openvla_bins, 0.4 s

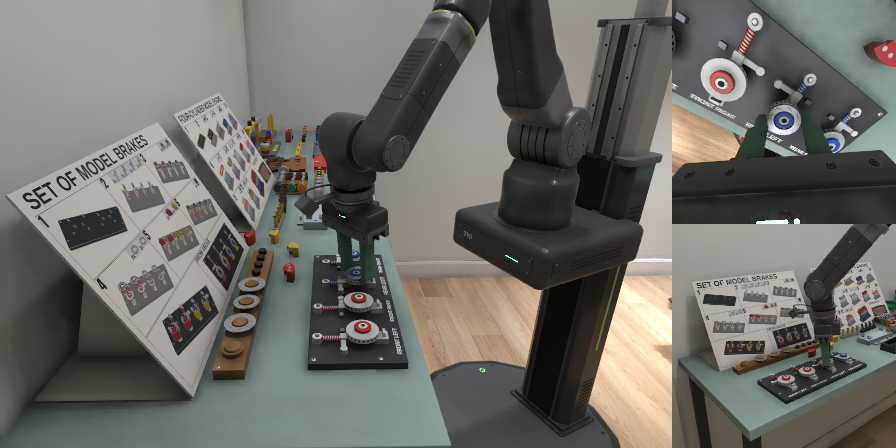R 35 75 754, 7 90 44, -66 -29 70, 39. Base. Camera 405, 0 -92 -38

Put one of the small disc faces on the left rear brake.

127 130 128 117 123 140 67 128 128 128
